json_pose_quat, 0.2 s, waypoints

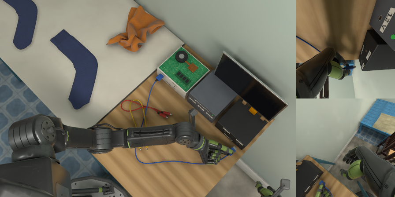R 693 -2 178, 6 63 -78, 73 -56 -39, 26, tips 15 26 124, 21 67 125, 4 67 126, -12 68 122, -28 70 109. L 643 148 52, 93 -35 -13, 19 14 97, 2, tips 13 -31 125, 17 -52 126, 6 -45 63, -10 -43 56, -22 -42 51. Base. Camera 301 -54 1294, 6 35 -93, 98 -17 0
{"right": {"position": [0.693, -0.002, 0.178], "rotation": [0.293, -0.869, -0.366, -0.161], "gripper": 0.026, "thumb": [0.015, 0.026, 0.124], "index": [0.021, 0.067, 0.125], "middle": [0.004, 0.067, 0.126], "ring": [-0.012, 0.068, 0.122], "little": [-0.028, 0.070, 0.109]}, "left": {"position": [0.643, 0.148, 0.052], "rotation": [0.578, 0.572, 0.487, 0.319], "gripper": 0.002, "thumb": [0.013, -0.031, 0.125], "index": [0.017, -0.052, 0.126], "middle": [0.006, -0.045, 0.063], "ring": [-0.010, -0.043, 0.056], "little": [-0.022, -0.042, 0.051]}, "base": [0.000, 0.000, 0.000]}

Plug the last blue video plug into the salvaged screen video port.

{"right": {"thumb": [0.015, 0.026, 0.125], "index": [0.021, 0.068, 0.126], "middle": [0.004, 0.068, 0.126]}, "left": {"position": [0.640, 0.146, 0.056], "rotation": [0.540, 0.631, 0.460, 0.314], "gripper": 0.000, "thumb": [0.016, -0.043, 0.122], "index": [0.018, -0.040, 0.121], "middle": [0.006, -0.044, 0.063], "little": [-0.022, -0.042, 0.052]}}
